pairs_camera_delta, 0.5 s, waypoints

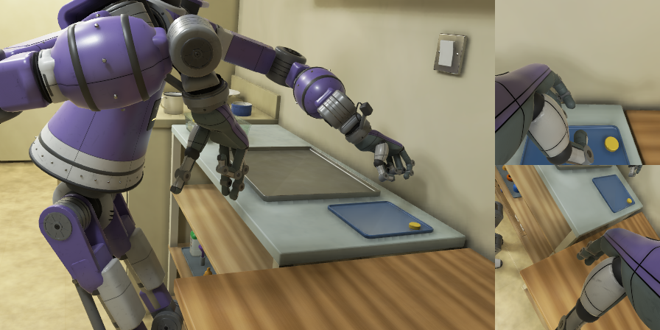R -64 35 777, -24 97 8, 62 9 78, 96, tips 15 -12 123, 23 106 124, 6 106 125, -10 40 66. L 353 39 1170, 26 94 -24, -83 10 -55, 21, tips 17 -21 106, 17 -72 108, 7 -43 74, -10 -40 66. Base. Camera 441, 7 -95 -29

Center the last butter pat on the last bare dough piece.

R: rotation rx=+0.1 ry=+0.0 rz=+0.0 thumb thumb_x=+0 thumb_y=+0 thumb_z=+0 index index_x=-1 index_y=+0 index_z=+0 middle middle_x=+0 middle_y=+0 middle_z=+0 ring ring_x=+0 ring_y=+0 ring_z=+0 | L: position x=+30 y=+77 z=-46 rotation rx=-1.1 ry=-3.4 rz=-2.2 grip=+1 index index_x=+0 index_y=+0 index_z=+0 middle middle_x=+0 middle_y=+0 middle_z=+0 ring ring_x=+0 ring_y=+0 ring_z=+0 | base forward=+0 left=+0 turn_left=+0.0
